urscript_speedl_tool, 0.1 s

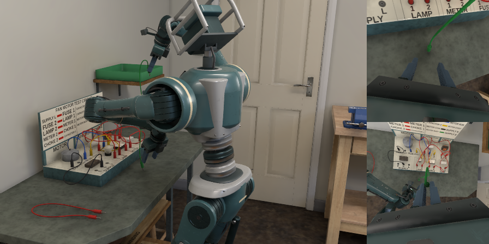R -139 228 1672, -39 89 24, 7 -23 97, 11. L -144 621 1619, -30 87 39, 71 -7 70, 50. Base. Camera 701, 0 27 96, 100 -1 0

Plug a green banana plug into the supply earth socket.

speedl(in_tool([0.000, 0.000, 0.000, 0.00, 0.00, 0.00]), a=5) # right
rq_move(255) # right
speedl(in_tool([0.019, 0.020, 0.106, 0.22, -0.11, -0.51]), a=5) # left
rq_move(140) # left
set_base([0.000, 0.000, 0.00])
